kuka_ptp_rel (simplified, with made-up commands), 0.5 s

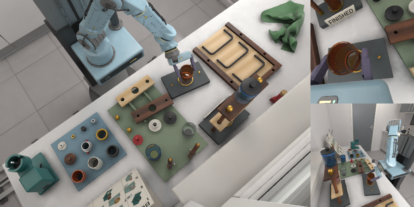R joints -22 26 24 130 -122 64 -52, 493 214 101, 80 -19 -57, -23 -97 1, 72. Torso joints 459. Base. Camera 853 -145 1055, -31 18 -93, 61 79 -5

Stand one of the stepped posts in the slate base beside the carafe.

PTP_REL {A1 6.03, A2 -3.44, A3 -2.32, A4 -10.34, A5 8.44, A6 -10.21, A7 -13.57}
GRIP(72.0)
